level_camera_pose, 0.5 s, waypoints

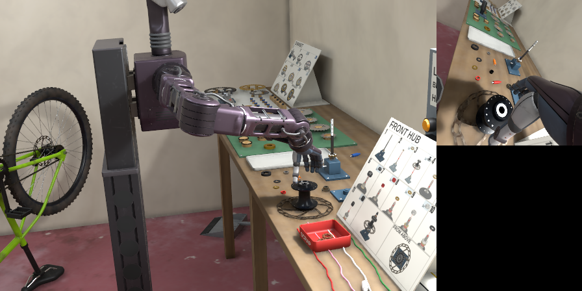R 201 569 1475, -5 100 3, 51 0 86, 81, tips 12 -11 103, 18 89 104, 3 89 105, -10 90 102, -24 88 86. Base. Camera 673, -2 30 95, 100 6 0
R550642619495600503551500586081t500500500i500500500m500500500r500500500l500500500 B500500500

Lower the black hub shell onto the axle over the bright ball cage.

R550653619495600502552500586081i500499500
